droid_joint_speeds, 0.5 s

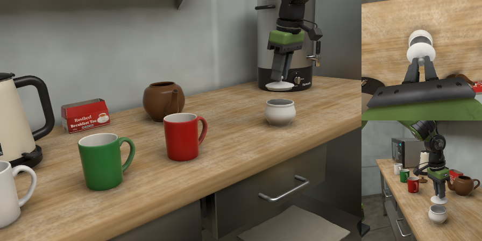R joints 43 37 -26 101 -23 32 -9, 280 -379 143, 16 -13 -98, 64 77 0, 18. Torso joints 301. Camera 391 585 308, 18 -94 -29, -98 -16 -7

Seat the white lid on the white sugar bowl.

[0.01, 0.11, 0.01, 0.06, 0.01, -0.17, -0.03, 0.99, 0.000]
